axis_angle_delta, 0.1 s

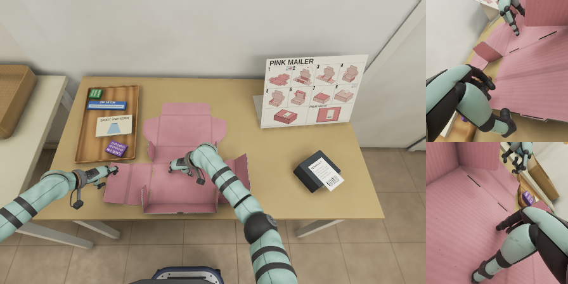R 537 13 13, 1 3 -100, 17 98 3, 54, tips 10 -9 104, 12 78 107, 5 38 53. L 503 270 33, 11 -12 -99, -70 70 -16, 26, tips 15 -13 90, 13 -66 91, 5 -37 62. Base. Camera 178 -86 897, 49 -4 -87, -1 -100 4

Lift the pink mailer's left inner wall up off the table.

right position: -0.1 -0.1 -1.1; rotation: 0.47 0.87 0.14 0.4; gripper: 3.9; thumb: 0.2 0.8 0.2; index: 0.1 0.1 0.0; middle: 0.0 0.0 0.0
left position: 0.1 0.9 -2.2; rotation: -0.63 -0.77 0.00 1.5; gripper: 2.6; thumb: -0.2 0.0 0.0; middle: 0.0 0.0 0.0
base: 0.0 0.0 0.0
